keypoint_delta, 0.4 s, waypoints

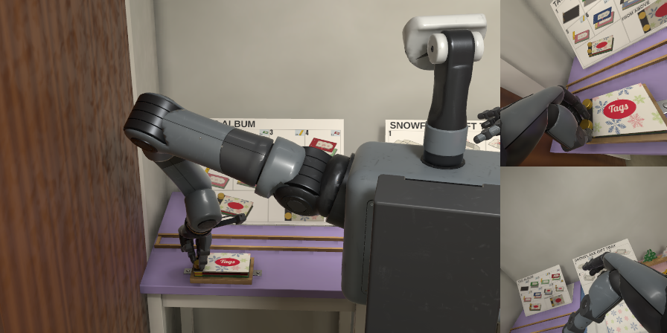R 497 574 1426, -80 50 33, 39 1 92, 96, tips 17 -13 122, 29 106 123, 6 107 125, -18 107 121. L -133 935 1480, 0 100 0, 37 0 -93, 17, tips 17 -31 122, 25 -64 124, 6 -65 124, -14 -42 56. Base. Camera 1787, 0 42 91, 100 1 0

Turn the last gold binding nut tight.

R500500500 L499499500510500501490500500t500501500i500499500m500499500r500500500 B500500500
